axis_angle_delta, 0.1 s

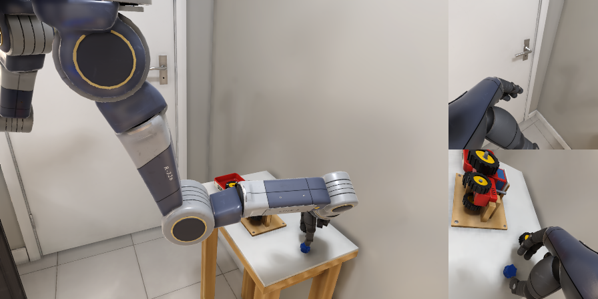R 528 -319 60, 0 0 -100, 81 58 0, 40, tips 15 19 124, 24 74 125, 6 74 126, -10 40 66, -22 39 60. L 307 420 435, 55 -35 -76, -58 -81 -5, 96, tips 15 12 123, 21 -106 124, 4 -106 125, -13 -107 122, -28 -104 102. Base. Camera -68 -589 579, 64 64 -42, 73 -68 5

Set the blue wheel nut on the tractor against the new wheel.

right position: 0.1 0.0 -0.5; rotation: -0.45 0.37 -0.81 0.4; gripper: 4.0; thumb: 0.0 -0.1 0.0; index: 0.0 0.0 0.1; middle: 0.0 0.0 0.0; ring: 0.0 0.0 0.0; little: 0.1 0.0 0.0
left position: 0.0 0.0 0.0
base: 0.0 0.0 0.0
